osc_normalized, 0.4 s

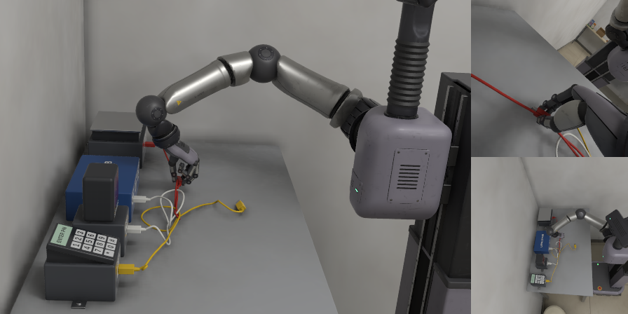R 496 -204 38, 15 -20 -97, -99 -3 -15, 6, tips 12 28 105, 21 45 106, 5 48 105, -8 35 48. Base. Camera 495 1254 649, -8 -93 -35, -100 6 6

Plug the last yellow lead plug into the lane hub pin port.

[-0.063, -0.013, -0.001, -0.004, -0.004, -0.007, 1.00, 0.000, 0.000, 0.000, 0.000, 0.000, 0.000, 0.000, 0.000, 0.000, 0.000, 0.007, -0.007, 0.000, 0.000, 0.000]
